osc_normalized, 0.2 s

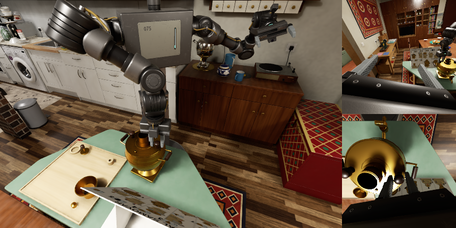R 512 -155 219, 0 0 -100, 49 87 -1, 32. L 445 398 556, 80 -58 -15, -59 -72 -37, 110. Base. Camera 956 -260 713, -75 28 -60, 36 93 -1

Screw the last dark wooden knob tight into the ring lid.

[0.000, 0.000, 0.000, 0.000, 0.000, 0.004, 0.59, 0.000, 0.000, 0.000, 0.000, 0.000, 0.000, -1.00, 0.000, 0.000, 0.000]
